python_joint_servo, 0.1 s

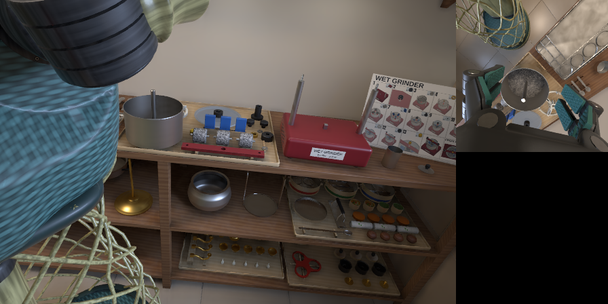R joints 112 -1 79 120 104 69 -40, 385 251 315, 0 1 -100, 41 91 1, 102. Torso joints 788. Base. Camera -119 -574 581, 69 49 -54, 63 -77 10
arm.servo_j([1.957, -0.024, 1.379, 2.087, 1.823, 1.209, -0.690])
arm.gripper.move(0.102)
torso.move(0.788)
base.move(0.000, 0.000, 0.000)

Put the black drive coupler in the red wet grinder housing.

arm.servo_j([1.950, 0.034, 1.324, 2.091, 1.809, 1.190, -0.599])
arm.gripper.move(0.097)
